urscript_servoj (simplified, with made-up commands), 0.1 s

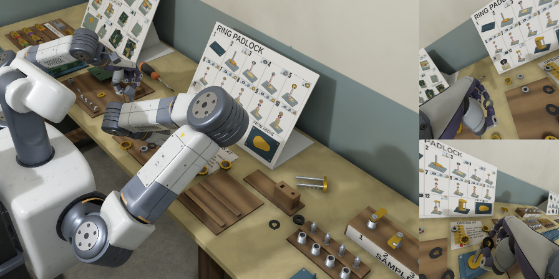R joints 129 10 -104 130 80 -100 159, 422 -18 95, 37 11 -92, 74 -63 22, 14, tips 17 26 107, 18 66 108, 6 45 65, -10 43 58, -22 41 52. L joints 80 70 -49 132 76 -95 68, 450 262 119, 3 -15 -99, -99 -17 0, 9, tips 18 -30 107, 18 -63 108, 6 -45 63, -10 -43 56, -22 -42 51. Torso joints 515. Base. Camera -173 -817 952, 51 57 -64, 76 -65 1
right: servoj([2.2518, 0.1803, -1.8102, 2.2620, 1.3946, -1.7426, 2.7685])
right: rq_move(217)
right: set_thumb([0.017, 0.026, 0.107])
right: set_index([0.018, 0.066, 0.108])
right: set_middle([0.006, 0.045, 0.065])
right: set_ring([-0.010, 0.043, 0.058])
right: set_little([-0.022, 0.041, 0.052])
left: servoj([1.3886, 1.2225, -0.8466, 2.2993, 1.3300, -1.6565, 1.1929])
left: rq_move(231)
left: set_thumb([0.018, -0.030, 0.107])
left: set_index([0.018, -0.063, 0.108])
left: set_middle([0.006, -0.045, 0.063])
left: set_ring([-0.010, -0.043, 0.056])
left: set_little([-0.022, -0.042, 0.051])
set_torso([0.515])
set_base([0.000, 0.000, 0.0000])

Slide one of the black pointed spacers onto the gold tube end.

right: servoj([2.2495, 0.1723, -1.8067, 2.2565, 1.3986, -1.7438, 2.7774])
right: rq_move(255)
right: set_thumb([0.017, 0.029, 0.105])
right: set_index([0.018, 0.061, 0.106])
right: set_ring([-0.010, 0.043, 0.057])
left: servoj([1.3882, 1.2235, -0.8462, 2.2994, 1.3306, -1.6559, 1.1925])
left: rq_move(255)
left: set_thumb([0.018, -0.033, 0.105])
left: set_index([0.018, -0.057, 0.106])
left: set_ring([-0.011, -0.043, 0.055])
left: set_little([-0.022, -0.041, 0.051])
set_base([0.000, 0.000, -0.0004])
